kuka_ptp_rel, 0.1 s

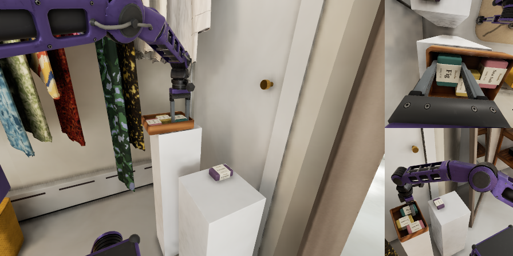R joints -29 70 27 43 -27 71 -42, 557 425 820, 0 -1 -100, -100 -1 0, 54. Torso joints 78. Camera 280 -227 1070, 43 82 -38, 89 -45 3

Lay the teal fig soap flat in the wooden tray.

PTP_REL {A1 0.01, A2 0.13, A3 -0.05, A4 0.12, A5 -0.02, A6 -0.23, A7 0.03}
GRIP(45.2)
